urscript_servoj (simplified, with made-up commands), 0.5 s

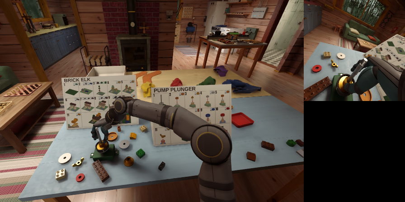R joints 17 39 69 84 -12 47 -11, 435 344 891, -26 16 -95, 53 85 0, 35, tips 13 16 104, 20 63 105, 5 63 105. Torso joints 365. Base. Head -5 34. Camera 28 151 1356, 83 -7 -56, -9 -100 0
servoj([0.2925, 0.6747, 1.1997, 1.4648, -0.2025, 0.8270, -0.1834])
rq_move(146)
set_thumb([0.013, 0.016, 0.104])
set_index([0.020, 0.063, 0.105])
set_middle([0.005, 0.063, 0.105])
set_torso([0.365])
set_base([0.000, 0.000, 0.0000])
set_head([-0.0863, 0.5941])

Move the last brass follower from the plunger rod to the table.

servoj([0.2919, 0.6914, 1.1850, 1.4998, -0.2109, 0.7821, -0.1932])
rq_move(145)
set_index([0.020, 0.063, 0.106])
set_base([0.000, 0.000, -0.0001])
set_head([-0.0840, 0.5932])
